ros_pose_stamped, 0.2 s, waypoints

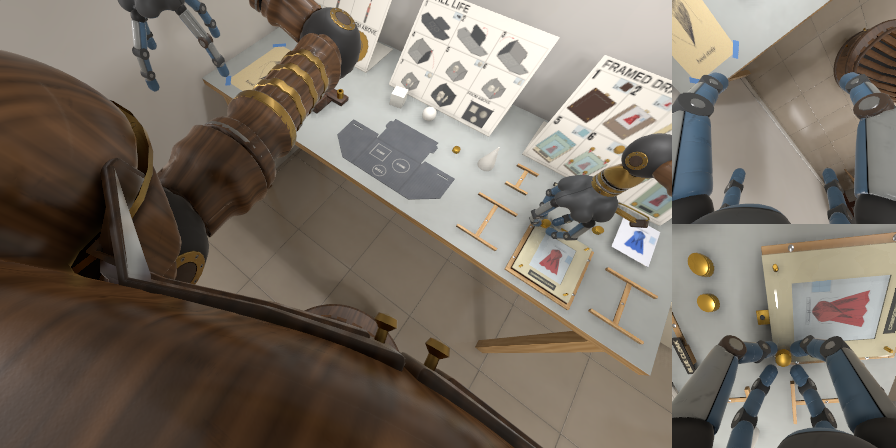R 664 -351 37, 0 0 -100, -47 88 0, 34, tips 0 -27 179, 27 -1 178, 0 27 179, -27 0 179. L 501 639 318, 0 0 -100, 0 -100 0, 195, tips 0 110 179, 110 0 179, 0 -110 179, -110 0 179. Base. Camera 92 27 734, 38 20 -90, 45 -89 0
right_pose: {position: {x: 0.6644, y: -0.3505, z: 0.0374}, orientation: {x: 0.241, y: -0.970, z: 0.000, w: 0.000}}
right_gripper: {position: 0.0341}
right_thumb: {thumb_x: 0.0000, thumb_y: -0.0269, thumb_z: 0.1788}
right_index: {index_x: 0.0266, index_y: -0.0005, index_z: 0.1784}
right_middle: {middle_x: 0.0002, middle_y: 0.0269, middle_z: 0.1786}
right_ring: {ring_x: -0.0272, ring_y: 0.0000, ring_z: 0.1791}
left_pose: {position: {x: 0.5011, y: 0.6393, z: 0.3177}, orientation: {x: 1.000, y: 0.000, z: -0.001, w: 0.000}}
left_gripper: {position: 0.1954}
left_thumb: {thumb_x: 0.0000, thumb_y: 0.1097, thumb_z: 0.1789}
left_index: {index_x: 0.1097, index_y: 0.0000, index_z: 0.1789}
left_middle: {middle_x: 0.0000, middle_y: -0.1098, middle_z: 0.1788}
left_ring: {ring_x: -0.1098, ring_y: 0.0000, ring_z: 0.1788}
base: {forward: 0.0000, left: 0.0000, turn_left: 0.000}

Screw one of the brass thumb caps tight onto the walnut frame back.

right_pose: {position: {x: 0.6646, y: -0.3502, z: 0.0369}, orientation: {x: 0.587, y: -0.810, z: -0.001, w: 0.002}}
right_gripper: {position: 0.0354}
right_thumb: {thumb_x: 0.0000, thumb_y: -0.0273, thumb_z: 0.1785}
right_index: {index_x: 0.0268, index_y: -0.0004, index_z: 0.1785}
right_middle: {middle_x: 0.0001, middle_y: 0.0266, middle_z: 0.1785}
right_ring: {ring_x: -0.0273, ring_y: 0.0003, ring_z: 0.1782}
left_pose: {position: {x: 0.5009, y: 0.6391, z: 0.3175}, orientation: {x: 1.000, y: 0.000, z: -0.001, w: 0.000}}
base: {forward: -0.0003, left: 0.0004, turn_left: 0.001}
